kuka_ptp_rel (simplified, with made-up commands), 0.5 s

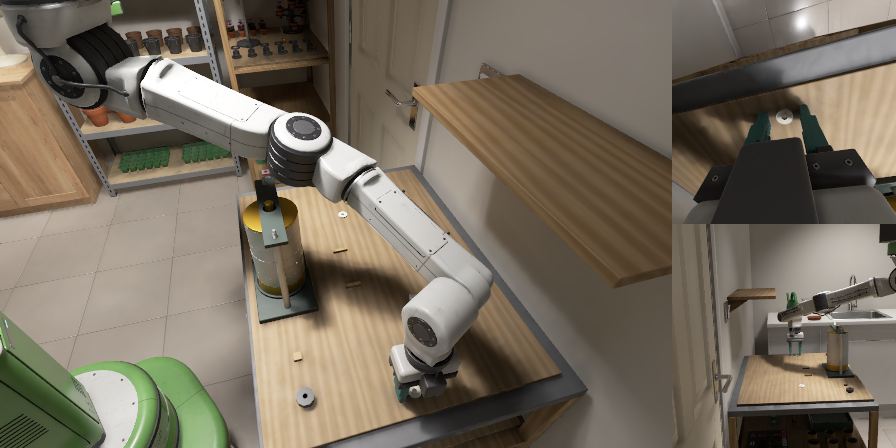R joints 53 74 99 36 -87 -72 31, 481 -617 25, 0 0 -100, -85 53 0, 44. Torso joints 513. Base. Camera 203 -724 658, 50 54 -67, 72 -69 -2

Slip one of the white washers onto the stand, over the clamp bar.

PTP_REL {A1 0.18, A2 -0.06, A3 -0.10, A4 -0.33, A5 0.01, A6 0.00, A7 0.17}
GRIP(0.0)
